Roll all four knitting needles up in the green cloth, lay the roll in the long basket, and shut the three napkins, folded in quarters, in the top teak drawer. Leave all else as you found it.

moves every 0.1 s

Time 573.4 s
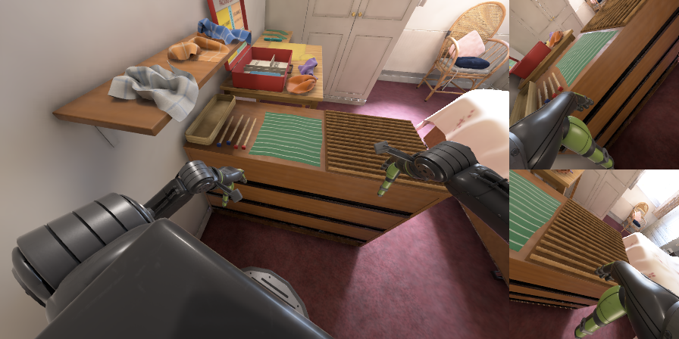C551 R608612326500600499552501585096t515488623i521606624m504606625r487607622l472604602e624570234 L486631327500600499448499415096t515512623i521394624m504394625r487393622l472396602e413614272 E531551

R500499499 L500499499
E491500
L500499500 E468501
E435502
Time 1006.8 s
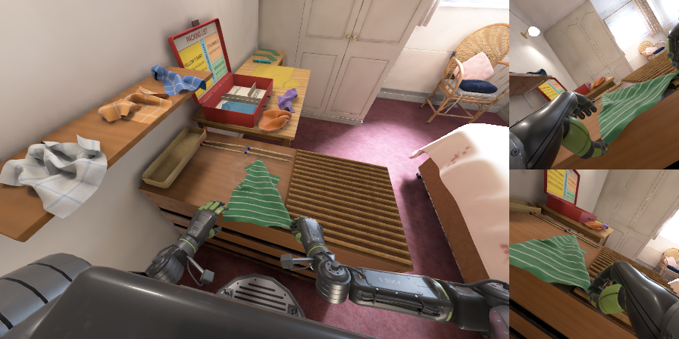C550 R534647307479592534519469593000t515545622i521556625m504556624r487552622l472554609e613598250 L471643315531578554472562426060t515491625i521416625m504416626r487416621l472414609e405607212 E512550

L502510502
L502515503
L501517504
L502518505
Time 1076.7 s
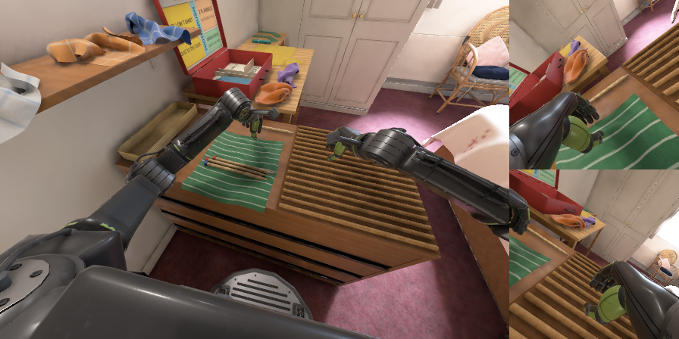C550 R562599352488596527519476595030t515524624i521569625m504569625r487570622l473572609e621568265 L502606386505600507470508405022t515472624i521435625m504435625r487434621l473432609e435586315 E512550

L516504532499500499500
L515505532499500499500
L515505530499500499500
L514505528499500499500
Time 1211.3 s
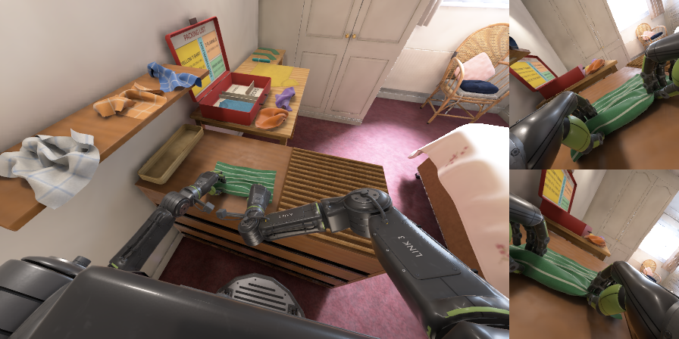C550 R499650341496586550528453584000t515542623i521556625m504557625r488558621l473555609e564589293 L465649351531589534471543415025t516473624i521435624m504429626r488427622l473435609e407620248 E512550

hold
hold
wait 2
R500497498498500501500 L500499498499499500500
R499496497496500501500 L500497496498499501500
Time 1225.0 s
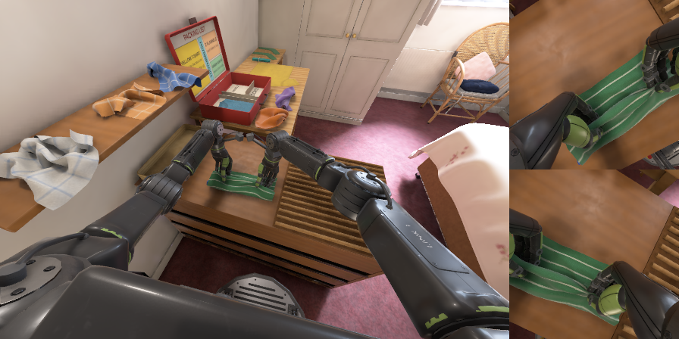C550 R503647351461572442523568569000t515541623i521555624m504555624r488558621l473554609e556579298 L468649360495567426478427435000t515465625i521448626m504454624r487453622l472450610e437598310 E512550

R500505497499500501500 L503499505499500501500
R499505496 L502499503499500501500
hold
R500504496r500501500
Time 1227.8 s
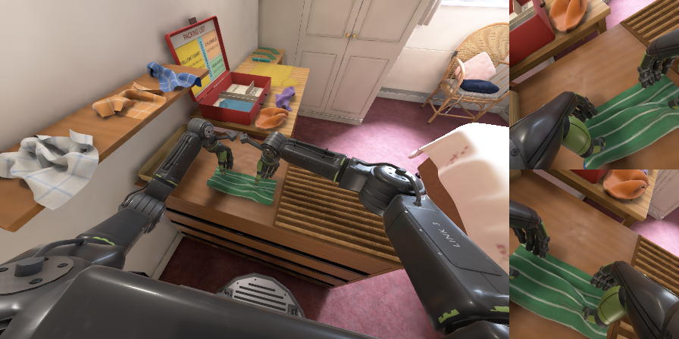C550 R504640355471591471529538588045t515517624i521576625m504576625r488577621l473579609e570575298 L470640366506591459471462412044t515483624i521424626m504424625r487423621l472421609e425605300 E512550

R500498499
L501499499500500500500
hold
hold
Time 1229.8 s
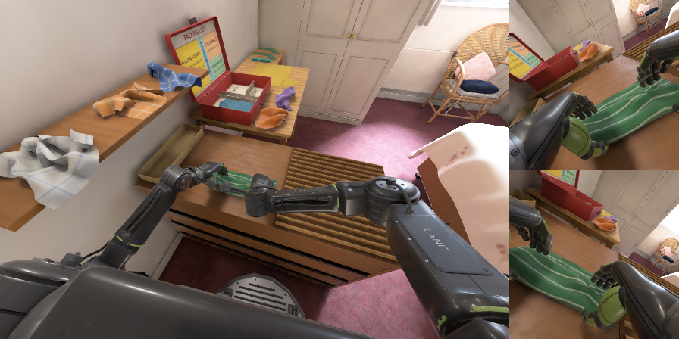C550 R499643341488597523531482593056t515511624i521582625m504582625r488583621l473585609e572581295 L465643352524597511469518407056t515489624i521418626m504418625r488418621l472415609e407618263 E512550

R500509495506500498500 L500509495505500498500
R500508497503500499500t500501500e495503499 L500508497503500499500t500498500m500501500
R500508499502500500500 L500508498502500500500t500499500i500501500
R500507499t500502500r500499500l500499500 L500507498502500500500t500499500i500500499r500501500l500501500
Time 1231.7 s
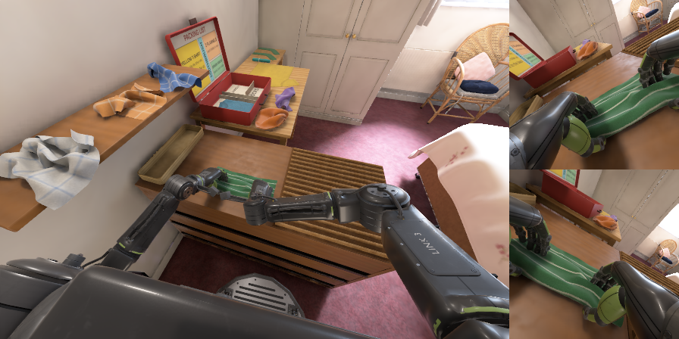C550 R499650341488596524531480593042t515519624i521575626m504576625r488575621l472577609e570585294 L465650352524596512469520407041t515481624i521425626m504424625r488425621l472423609e408619259 E512550

Rt500506499i500497499m500499499r500496500l500496500 L501499499t501493499i500504499m500501499r500504500l500504500
Rt500509499i500496499m500498499r500496500 Lt501491499i500505500m500502500r500504500
Lt500494499i500503500
Rt500505499i500497500m500498500r500498500l500498500 Lt500496500i500502500m500502500r500503500l501503500
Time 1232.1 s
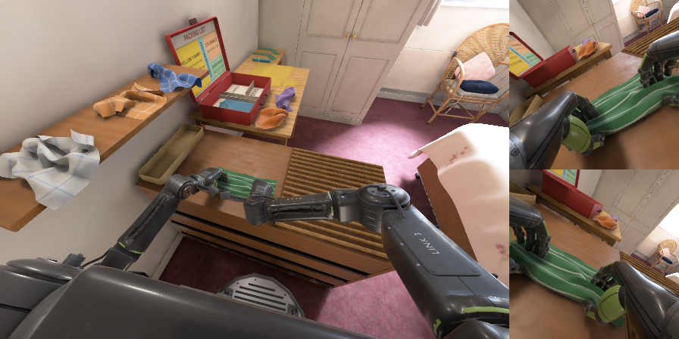C550 R499650341488596524531480593031t515527623i521572625m504575624r488571621l472573609e570585294 L466650352524596512469519407031t516473623i521429625m504426625r488428622l472427609e408619259 E512550

Rt500504499i500497500m500498500r500498500l500498500 Lt500497500i500503500m500503500r500504500l501503500
Rm500498500r500498500l500497500 Lt500496500l500503500
Rt500503500i500498500m500498500r500498500 Lt500496499i500504499m500503499r500504500l500503500
Ri500498500m500498500r500498500l500498500 Lt500496499i500504499m500503499r500504500l500503500
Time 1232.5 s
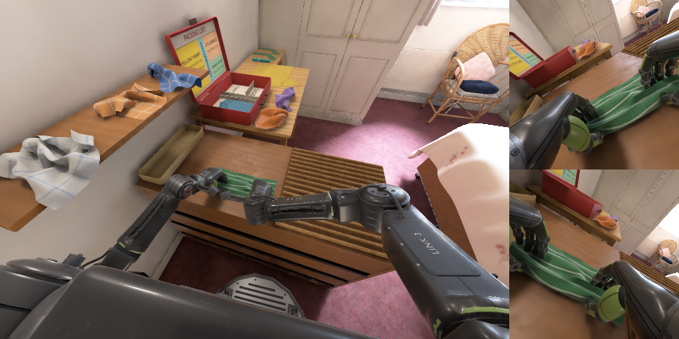C550 R499650341488596524531480593025t515530623i521569625m504572624r488568621l472570609e570585294 L466650352524596512469519407023t516469623i521433625m504429625r488432622l472431610e408619259 E512550

Rt500502500m500498500r500498500 Lm500503500
R500498499t500501500i500498500m500498500r500498500l500498500 L500499499t500498500
Rm500498500 L500499499r500503500l500501500
Rt500502500m500498500r500498500l500498500 Lt500498500i500501500m500501500r500503500l500502500
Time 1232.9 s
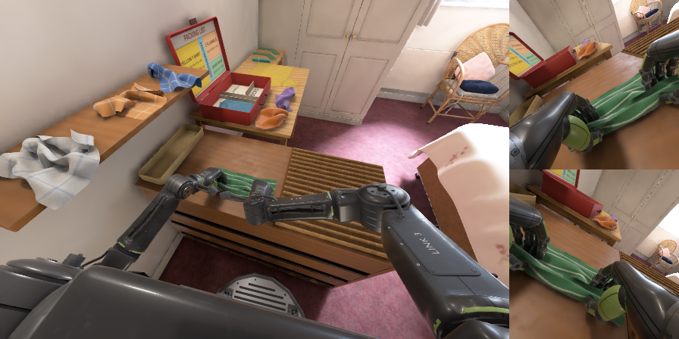C550 R499650341488596524531480593022t516532623i521566625m504570625r488566621l472568609e570585294 L465650352524596512469519407018t516467623i521435624m504432625r488434622l472433610e408619259 E512550

R501498499t500503500i500498500m500498500 L501498499t500497500i500502500m500502500r500503500
Rm500498500r500498500l500498500 Ll500502500
Rt500502500i500498500m500498500l500498500 Li500502500m500502500r500503500l500502500
Rt500502500i500498500m500498500r500498500l500498500 Lt500498499i500502500m500502500r500503500l500502500
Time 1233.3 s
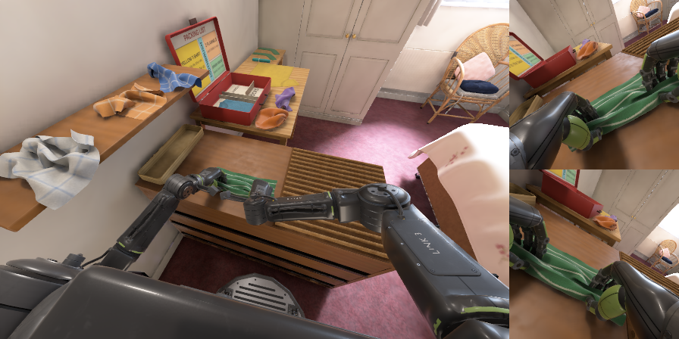C550 R499650341488596524531480593017t516534623i521564625m504568625r488564621l472566609e570585294 L465650352524596512469519407014t516465623i521438624m504434625r488436622l472435610e408619260 E512550

R500498499t500503500i500498500m500498500r500498500l500498500 L501498499t500499500i500501500r500504499l500502500
Rt500503499i500498499m500498500r500497500l500498500 Lr500503499
R500498499i500498499m500498500l500498500 L500498499i500501500
Rt500502499i500498500m500498500r500498500l500498500 Lt500498500m500501500l500501500
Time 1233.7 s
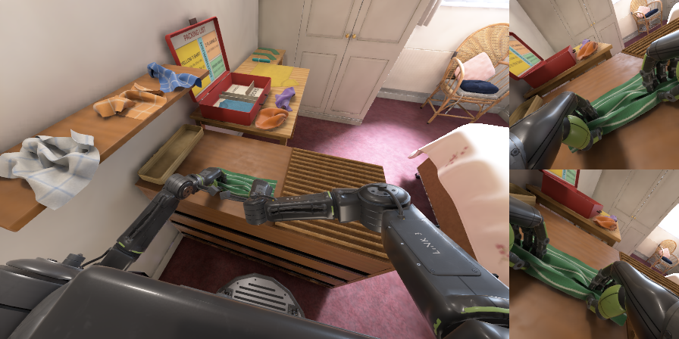C550 R499650341488596524531480593012t516537622i521562624m504566625r488562622l472564609e570585294 L466650352524596512469519407013t516465623i521438624m504435625r488438622l472437610e408619260 E512550

R501498500t500501500
L501498499t500497499i500502500m500501500l500502500
R501498499t500501500i500499500m500499500r500499500 Lm500501500
Rt500502500i500499500r500498500l500499500 Lm500501500
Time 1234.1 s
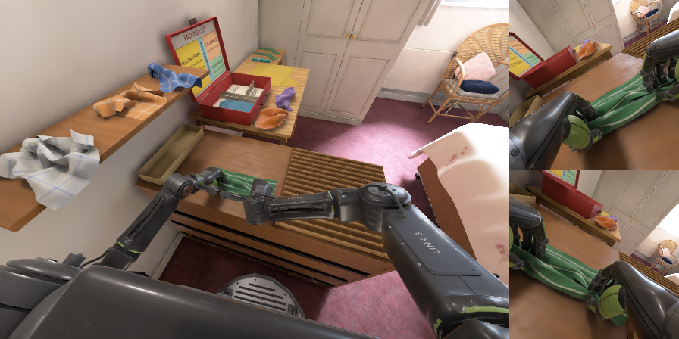C550 R499649341488596524531480593009t516538622i521561624m504564625r488561622l473562609e570585294 L465649352524596512469519407012t516464623i521439625m504436625r488439621l472439610e407619260 E512550

Rm500499500 Lt500496499i500503499m500501500
Ri500498500m500499500l500499500 Lm500501500
Rt500502500m500498500r500499500l500499500
Rr500499500l500498500 Lt500496499
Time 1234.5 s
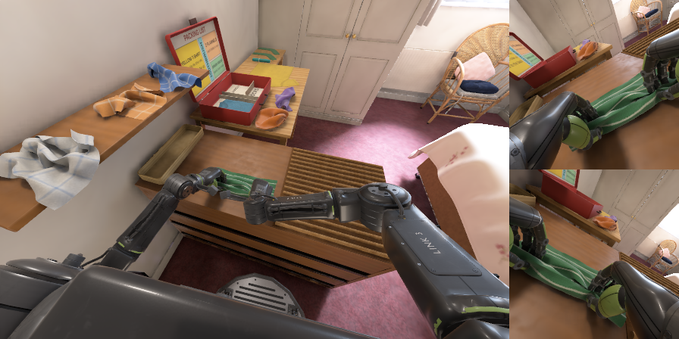C550 R499649341488596524531480593007t516539622i521559625m504563625r488559622l473561609e570585294 L466649352524596512469519407011t516464623i521439625m504437625r488439621l472439610e408619260 E512550

Ri500498500r500498500
Rt500502500m500499500l500498500 Lt500496499m500501500l500501500
Rt500502499i500498499m500498500r500498500
Rt500503499i500498499 Li500503500
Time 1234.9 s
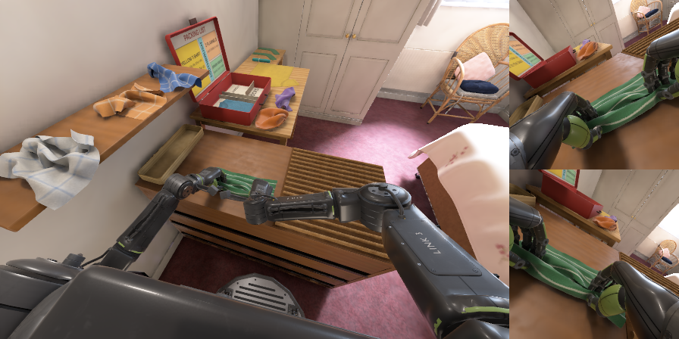C550 R499649341488596524531480593004t516540623i521558625m504561625r488557622l473559609e570585294 L466649352524596512469519407009t516463623i521439624m504438625r488439621l472440610e408619260 E512550

Rr500498500l500499500
Ll500501500
L500498499t500496499i500503499m500501500
R500498499 L500497499
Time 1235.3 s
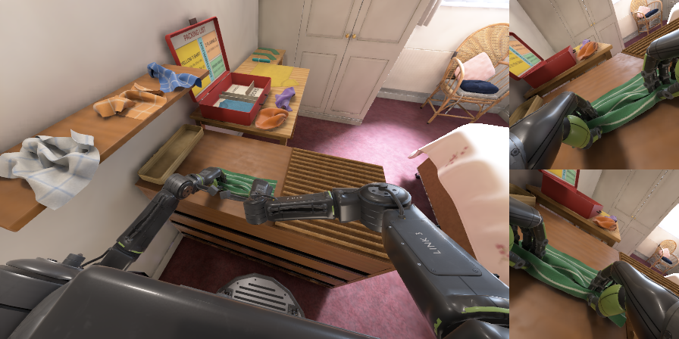C550 R499649341488596524531480593003t516541622i521558624m504560625r488556622l473558609e570585294 L465649352524596512469519407008t516463623i521440625m504439625r488439621l472440610e407619260 E512550

R500497498 L500497498l501501499
R499497497 L500496497i500504499
R500497497 L500496496l500501500
R499497496 L500496496
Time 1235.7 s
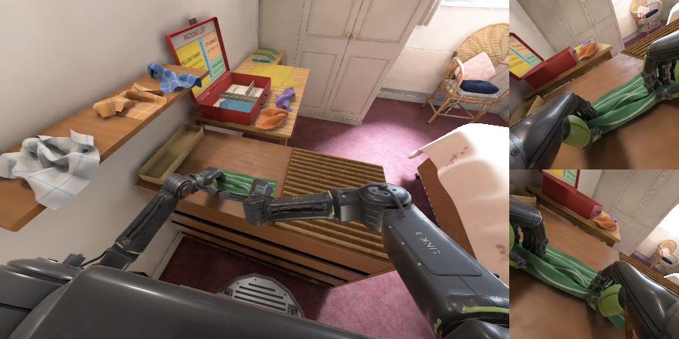C550 R499648340488596524531480593002t516541622i521558624m504560625r488555622l473558609e570585294 L465648351524596512469519407007t516462623i521440625m504439625r488439621l473441609e407619259 E512550

R500496496 L500495496t500495499
R499496496 L500495496
R499496496e499496502 L500496496m500501500
R499496495499500501500 L499496495i499504499l500501500
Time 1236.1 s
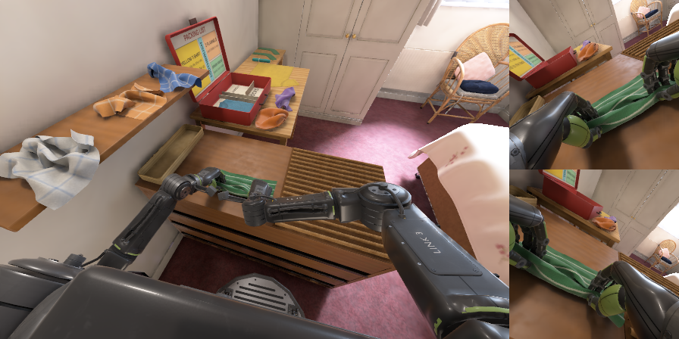C550 R498647339488596524531480593002t516541622i521558624m504560625r488555622l473558609e570584294 L465647350524596512469519407007t516462623i521440625m504440625r488439621l472441609e406618258 E512550

R499495495 L499495495
R499495494499500500500 L499494494499501501500
R499495493498500500500 L499494493498500501500t500495499
R499495493 L499494494498500501500
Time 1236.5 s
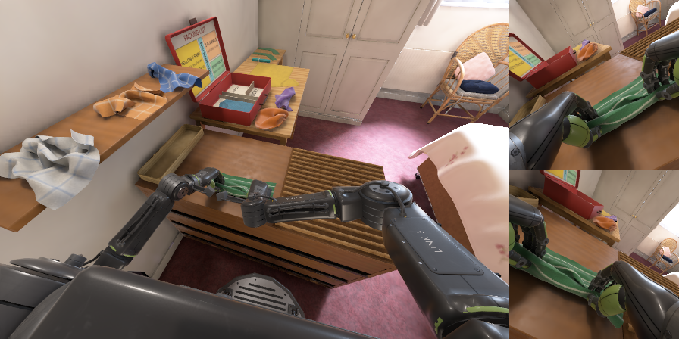C550 R498646337488597523531482593002t516541622i521558624m504560625r488555622l473558609e570583295 L464645348523597511469518407006t516462623i521440625m504440625r488439621l472442610e405618257 E512550

R499495495498500501500 L499495494498500501500i500505499m500501500l500501500
R499495496498500501500 L499495496498500501500
R500494497498500501500 L500495497497500500500t500494498m500501500l500502500
R501494498497500501500 L501494498497500501500m500501500
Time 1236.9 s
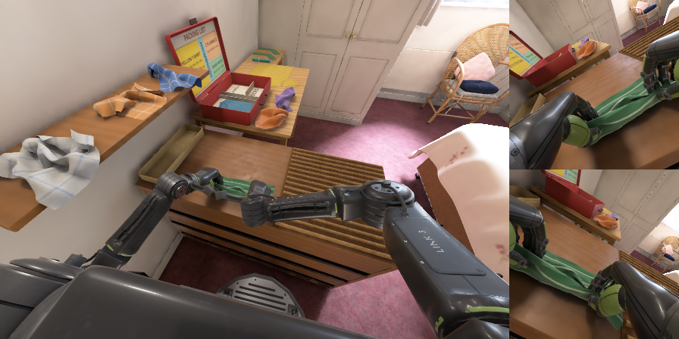C550 R497644335486597519531486594002t516541622i521558624m504560625r488555622l473558609e571583295 L464644346522597507469514406006t515462624i521441625m504441625r488439621l472443610e404617258 E512550

R501495500496500501500 L501494499497500501500t500495499
R501495500496500502500 L501494500496500501500t500498499i500503499
R501495500495500502500 L500494500494500502500m500499500
R500494500495500502500 L501494500494500502500
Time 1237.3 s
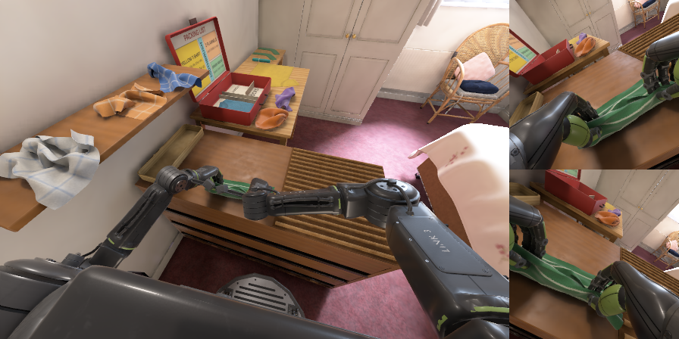C550 R497642335484598514531492595002t516541622i521558624m504560625r488555622l473558609e572582295 L464642346521598502469508405006t515462624i521441625m504442625r488439621l472444610e404616263 E512550

R500495500495500502500 L501495500495500502500
R501496499496500501500 L501496500496500501500
R501497499497500501500 L501496500497500501500
Lm500501500
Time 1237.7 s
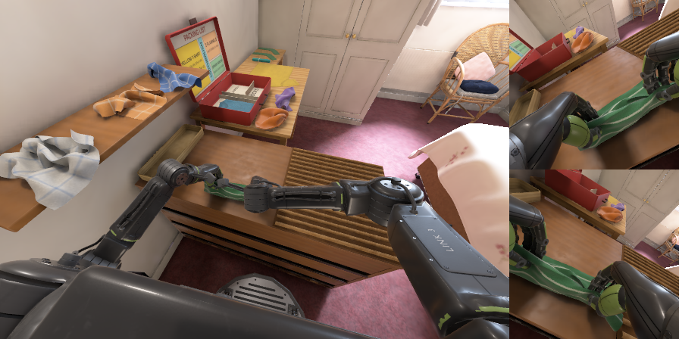C550 R497641334482598507531499595002t516541622i521557624m504560625r488555622l473558609e573581295 L464640346518598494469500405006t515463624i521441625m504441625r488439621l472444610e404615267 E512550

hold
hold
hold
R502498503497500501500 L502499502497500501500
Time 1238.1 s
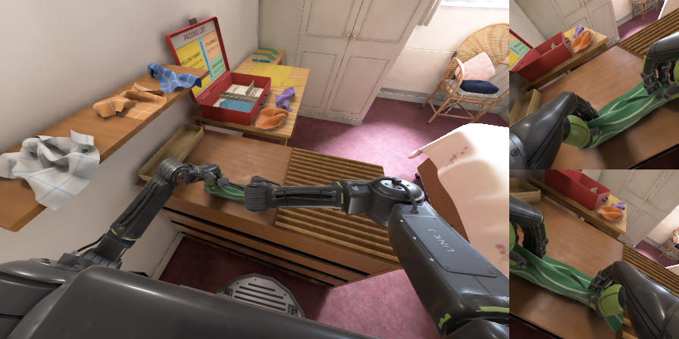C550 R497641334482598506531500595002t516541622i521557624m504560625r488555622l473558609e573581295 L464640346518598493469499405006t515463624i521441625m504442625r488439621l472444610e404615267 E512550

R503498507494500502500e502494502 L503499506494500502500
R504498509492500503500e503493502 L504498509493500502500
R505498510491500503500 L504498510492500503500
R505498511491500503500 L504498511491500503500
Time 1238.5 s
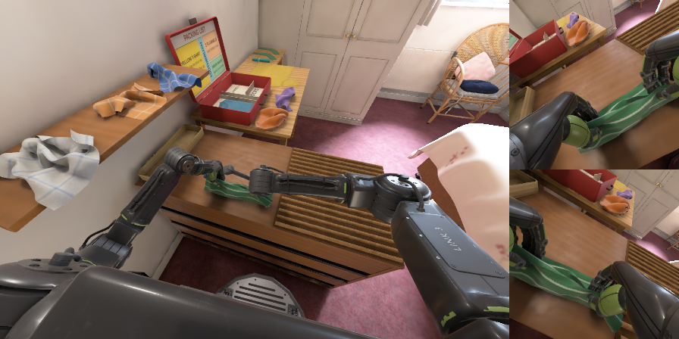C550 R498640338478597495531512594002t516542622i521557624m504560625r488555622l473558609e574578295 L465640349515598483469489406006t515463624i521441625m504442625r488439621l472444610e408614275 E512550

R504498511491500503500 L505498511490500503500
R504499511490500504500i499498500 L505499511489500504500
R504500512490500504500 L505500511489500504500
R505501512489500504500m500499500 L505501512489500504500
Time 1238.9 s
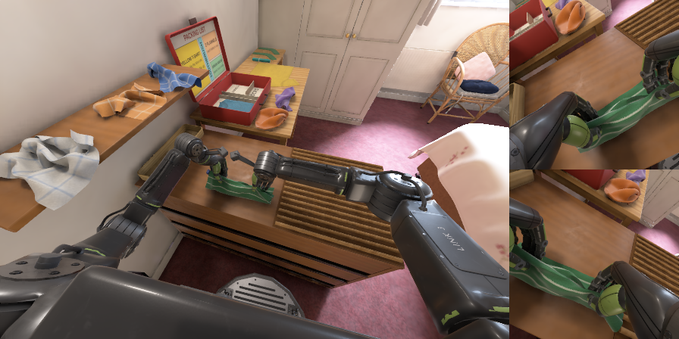C550 R500641343473594478530530591002t516541622i520557625m504560625r488555622l473558609e574578296 L467641354509593466470470410006t515462623i521441625m504442625r488439621l472444610e414611287 E512550

R505502512489500504500l500499500 L505502512489500504500
R505503511489500503500 L504502512490500503500
R504503510490500503500t500503500 L504503510491500503500
R504504510491500503500 L504503509491500503500
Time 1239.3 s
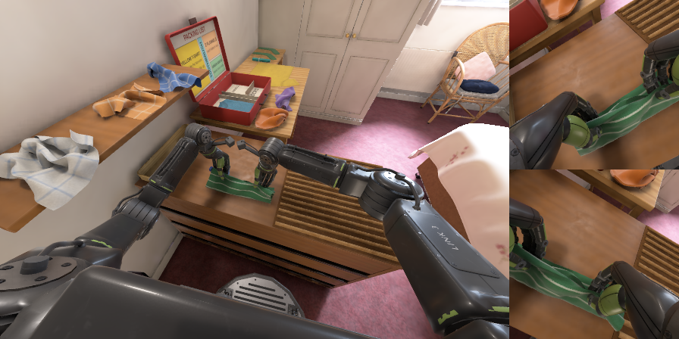C550 R501642347469588464528544585002t515541622i520557625m504559625r488555622l473557609e571578296 L468642358505588453472456415006t515462623i521441625m504442625r488439621l472444610e422607297 E512550

R505504509492500503500i500497499r500499500 L504504508491500503500
R504505508493500503500m500498500r500498500l500499500 L504504508492500503500
R504505508493501502500t500503499i500496499 L504505508493500503500
R503505507494500502500 L503505507494500502500t500498500
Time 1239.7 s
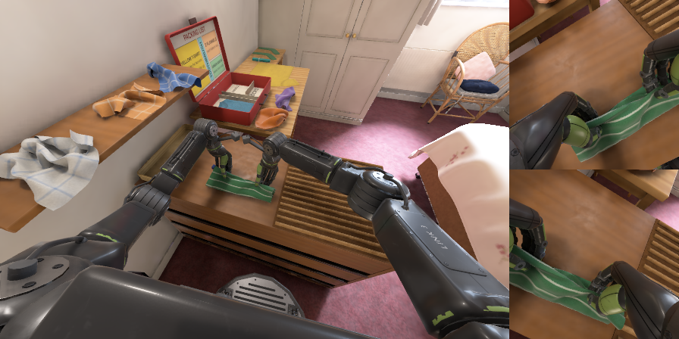C550 R502645351464581453526557578001t515542623i521557625m504558625r488554622l473556609e565579297 L469645362501580441474443422005t515462623i521442625m504442625r488439621l472444610e429602304 E512550

R503505505495500502500t500504498l500499500 L502505505495500502500
R502505504496500501500i500496499 L502505504497500502500
R502505503498500501500 L502504503498500501500
R502504502499500501500 L502504502498500501500
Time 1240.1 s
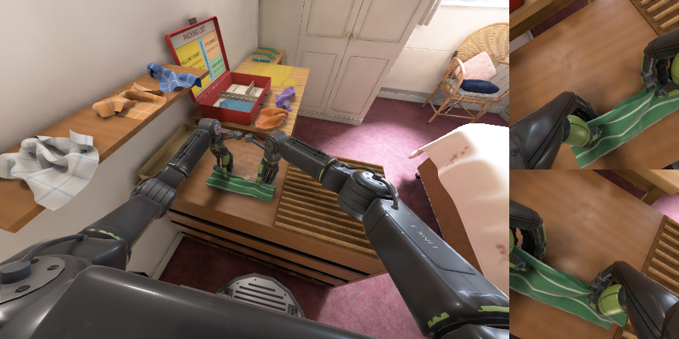C550 R503647353463577449525561575001t515541623i521557625m504558625r488553622l473555609e560580297 L470647364499577436475438425005t515462624i521442625m504442625r488439621l472444610e433600308 E512550

R502503501499500500500 L502503502
R501501501499500500500
hold
hold
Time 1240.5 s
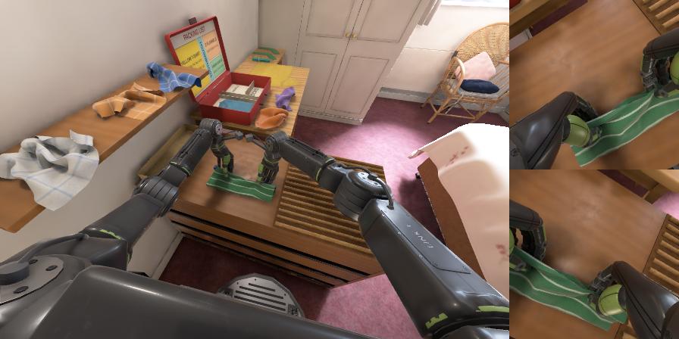C550 R503648354463576447524563574001t515541623i521557625m504558625r488553622l473555609e557580297 L470648365499577436475437426005t515462624i521442625m504442625r488439621l472444610e434599308 E512550

hold
hold
hold
hold
R501499498 L500499499499500500500
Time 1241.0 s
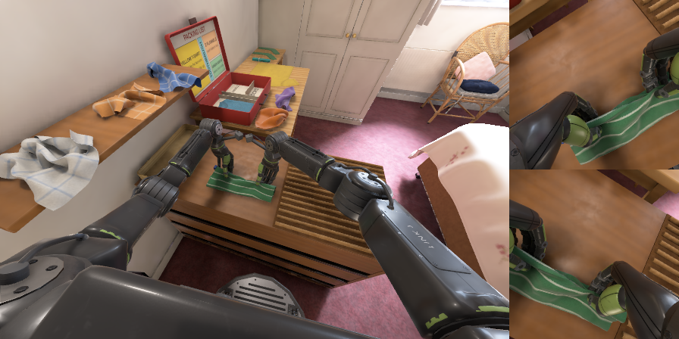C550 R503648354463576447524563574001t515541623i521557625m504558625r488553622l473555609e557580297 L470648365499577436475437426005t515462624i521442625m504442625r488439621l472444610e434599308 E512550

R501498497t501504499 L500499498
R501498497t500501500i500498499r500501500l499501500 Lt500499500i500501500m500499500l500499500
R500498497t500494501i500503500m500503500r499506500l499506500 L500498497t500504500i500498500m500497500r500498500l500494500
R500498496t500490501i500506500m500504500r500508500l499508500 L499497497499500501500t500507500i500496500m500496500
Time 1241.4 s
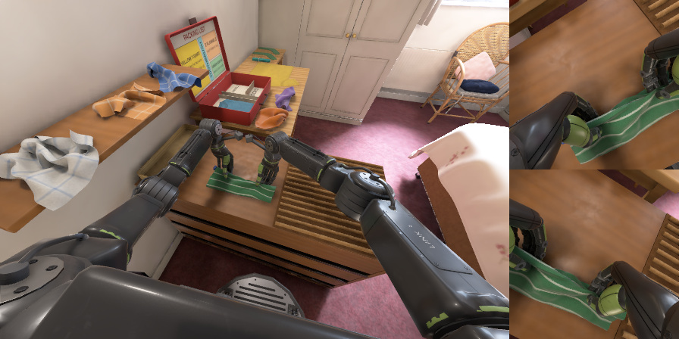C550 R503648353463577447524563574006t515538623i521558625m504559625r487557622l472559609e558580297 L470648364499576435475437427008t515464624i521441625m504440625r488438621l473440610e434599308 E512550

Rt500490501i500507500m500505500r500509500l500509500 Lt500508500i500494500m500495500r500496500l500494500
R501498497t500492501i500506501m500505501r500507500l500507500 Lt500507501m500496501l500493500
Rt500494500i500505500m500505500r500506500l500506500 L501498498t500506501i500495501m500495501r500496500l500493500
R501497500501500500500t500496500i500503500l500504500 L501497500i500497500
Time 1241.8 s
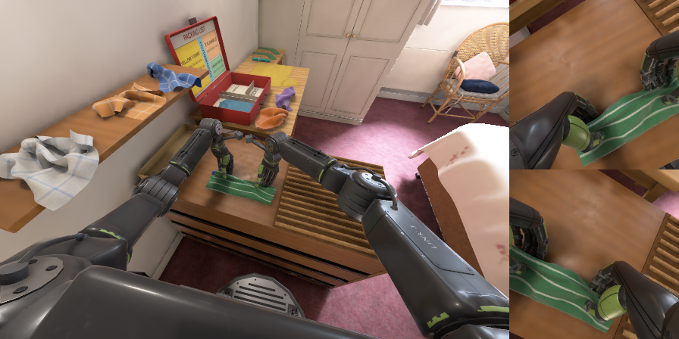C550 R503648352463577448524563574023t515528624i521566625m504566625r488566622l472568609e559580297 L470648364498575434476436427023t515473625i521434626m504434626r488434621l473432610e434599309 E512550

R501496502502500500500t500496500i500503500m500504500r500504500l500504500 L501497502502500499500t500503500i500496500m500497500r500496500l500496500
R502496504504500499500 L502496504504500499500i500498500
R503496505505500498500t500497500i500503500m500503500r500503500l500503500 L502496505505500499500t500503500i500497500m500497500r500497500l500497500
R503496505506500498500 L502495504505500498500
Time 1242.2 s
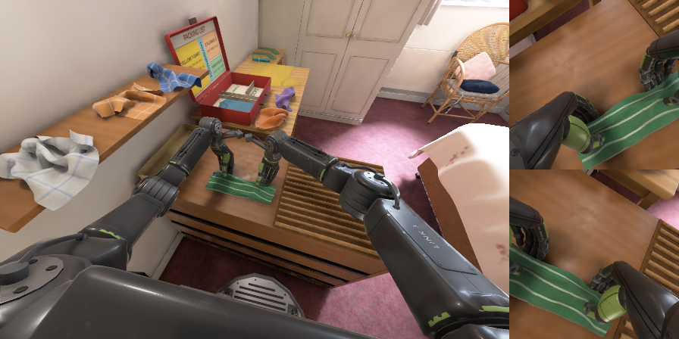C550 R504647355465580452526557578030t515524624i521569625m504570625r488570622l472572609e560579297 L470647366499579439475441424030t515475625i521431625m504430626r488430621l473428610e434599308 E512550

R502495504507500498500t500495500i500505500m500505500r500504500l500505500e507495501 L502495503506500498500t500505500i500496500m500495500r500496500l500496500
R501493501508500498500m500504500r500504500l500504500 L502493502508500498500i500496500r500496500l500496500
R501491500509500497500t500494500i500506500m500505500r500505500l500505500 L501491500510500497500t500504500i500496500m500496500r500496500l500496500
R501490499510500497500m500504500r500504500l500504500 L500488499511500496500t500505500i500495500m500496500r500496500l500496500
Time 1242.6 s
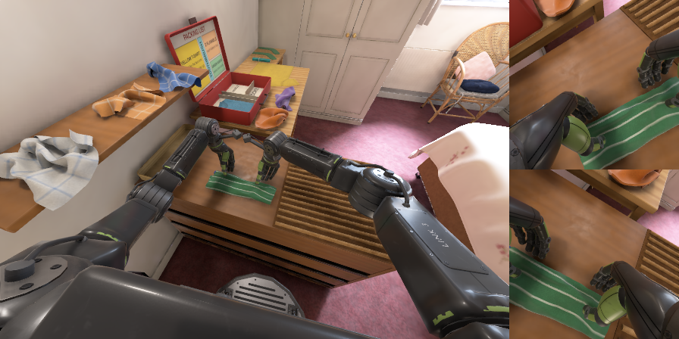C550 R504644356468587463528546584042t515519624i521575625m504575625r487575622l472578609e565577297 L471644368503586449472452417039t515480625i521426625m504425626r488425621l473423610e430601305 E512550

R500488498511500497500t500495500i500505500m500505500r500505500l500505500 L500487499512500496500t500505500i500496500m500496500r500496500l500496500
R500487498511500497500t500495500i500504500m500505500r500505500l500504500 L500487498512500496500t501506500i500495500m500495500r500495500l500495499
R501487498510500497500t500496500i500504500r500504500l500504500 L500489497512500496500i500496500m500496500r500496500l500496499
R503488495509500497500m500502500 L502491496510500496500t500506500i500494500m500495500r500494500l500495500
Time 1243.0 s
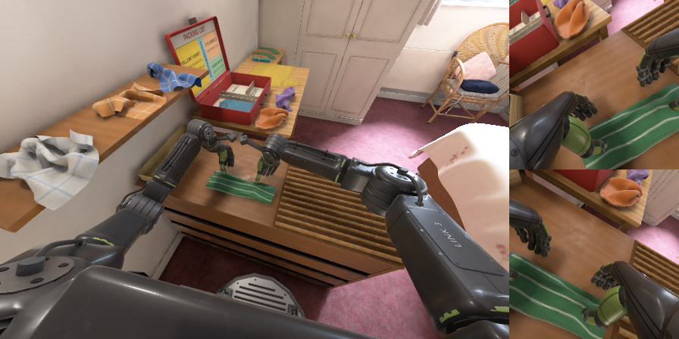C550 R505639357472594478530530591052t515514624i521580625m504581625r487581622l472583609e571575297 L471639368508594466470470410052t515487625i521420625m504420626r488419621l473417609e424605300 E512550

R506489492508500497500t500498500i500502500m500502500r500502500l500502500 L503493495509500497500m500496500l500495500
R510489487508500497500e518494497 L505494493508500497500t500506500i500494500m500494500r500494500
R514489483507500498500t500498500i500502500r500502500l500501500e522492496 L507494491508500497500t500505500m500495500r500495500l500496500
R517489479507500498500m500501500 L509494489508500498500t500506500i500494500m500494500r500494500
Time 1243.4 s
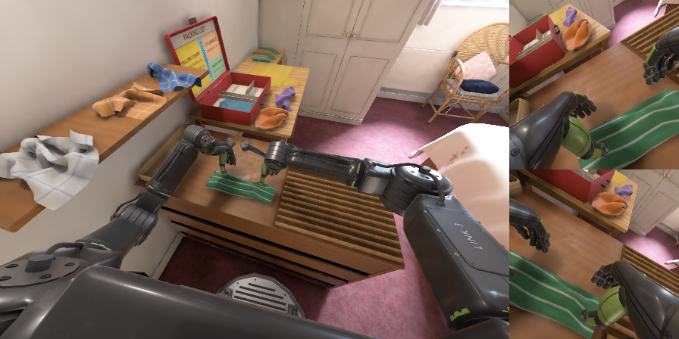C550 R510635352476597489531518593056t515512624i521582625m504582625r487583622l472585609e579572296 L473637365513597478469483407065t515493625i521413626m504413626r487412622l473411609e420609294 E512550

R519489477507500498500t500498500m500502500l500501500 L510494487507500498500t500506500i500495500m500495500r500495500l500497499
R520490474507500498500i500501500r500501500 L511495487506500498500t500506500i500494500m500494500r500495500l500495498
R520491474507500497500t500498500i500502500r500502500l500501500 L510496488505500498500t500506500i500494500m500494500r500494500l499493497
R519491474507500497500 L510497489504500498500t500505500i500495500m500495500r500495500l499493497
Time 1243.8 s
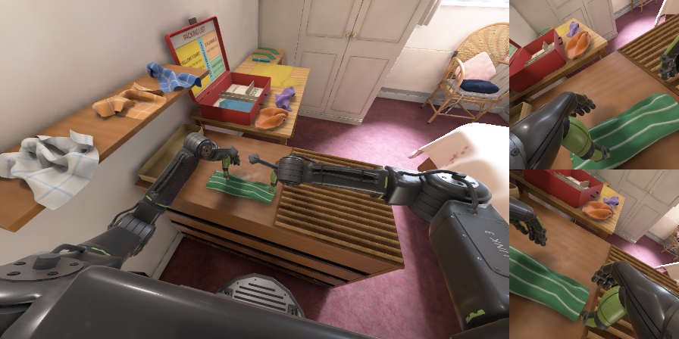C550 R518631342480598501532506595059t515510624i521584625m504584625r487585622l472586609e590571291 L477636361516598486468492405081t515501625i521405626m504405626r487405622l473407608e419612289 E512550

R517492474508499497500i500501500r500501500 L509498490504500498500t500505500i500495500m500495500r500495500l499493497
R514493472509498497500e519498489 L509500490503500499500i500497500
R513493470510496497500e519498488 L508501491503500500500t500503500i500497500m500497500r500497500l499494497
R512493468512492497500e520500485 L508502492502500500500r500498500
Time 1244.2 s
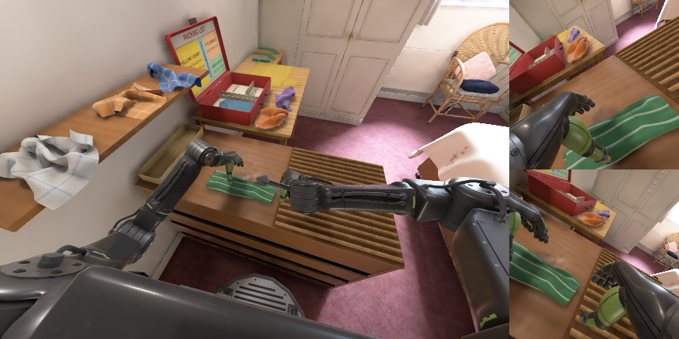C550 R524627330484598515527490596060t515509624i521584625m504584625r487585622l472587609e599570286 L481636357517598491468497405091t515506625i521400626m504401626r487400622l473403606e419615285 E512550

R511494465513490497500e522503482 L508503492502500499500t500502500i500498500m500497500r500497500l500496498
R510494465513489498500e521504480 L507504493
R508495467512489498500e520503481 L506504493501500500500t500502499i500498499m500497499r500497500l499495498
R506496472509490498500 L506503495501500500500i500498500
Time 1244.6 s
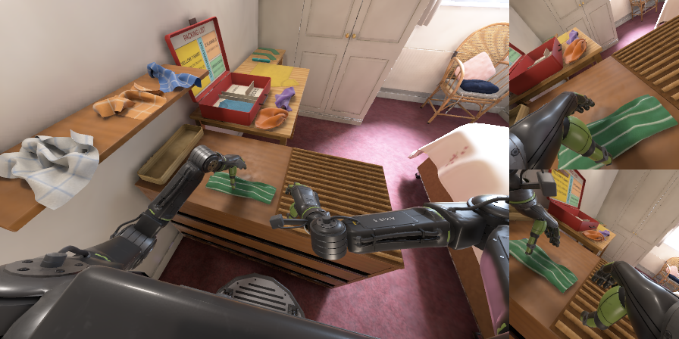C550 R528625317484594531511471595060t515509624i521584625m504584625r487585622l472587609e608572278 L484638355517598493469499405095t515508624i521398625m504398625r487397622l472398604e420617283 E512550

R505497479507492498500 L505503496501500499500
R503498489504496499500 L502501497t500501500m500499500
hold
hold
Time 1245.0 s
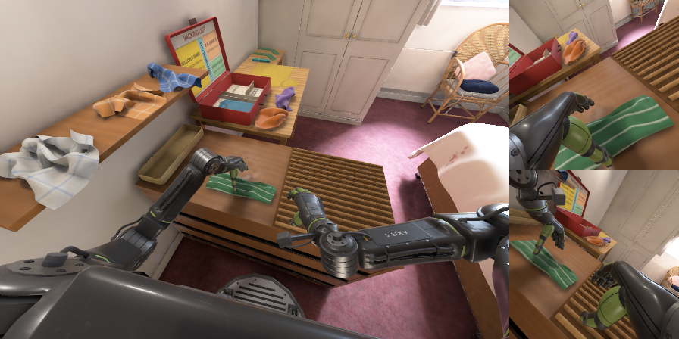C550 R529625313483592535505466594060t515509624i521584625m504584625r487585622l472587609e611573274 L485639354518598494469500405096t515510624i521397625m504397625r487396622l472397603e420618282 E512550

R500499500500500500500
hold
hold
L499504498t500501500r500499500
L499509497501500500500i500499500m500499501
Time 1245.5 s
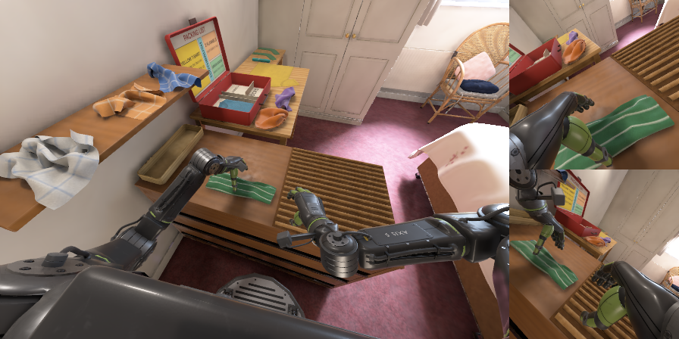C550 R529624313483592535505466594060t515509624i521584625m504584625r487585622l472587609e611573274 L485640354518598494469500405096t515510624i521397625m504396625r487396622l472397603e420618281 E512550

R499499499 L499512497m500499500
L499513496501500500500t500501500r500499500l500499500
L499513496
L499512497501500500500
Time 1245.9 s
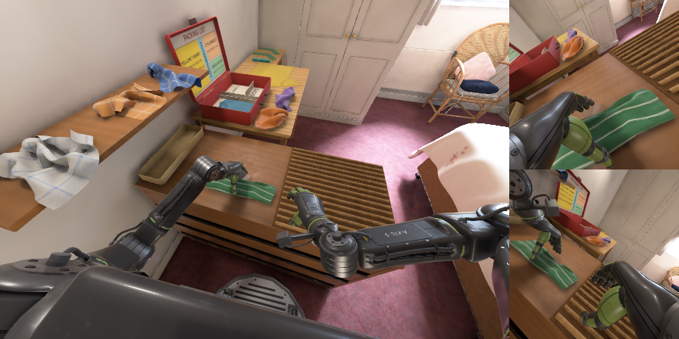C550 R529624313483592535505466594060t515509624i521584625m504584625r487585622l472587609e611573274 L484645353518598495468501405096t515511623i521396625m504396625r487395622l472397603e419619277 E512550

L500511499
L500509499
L500508499
L500507499
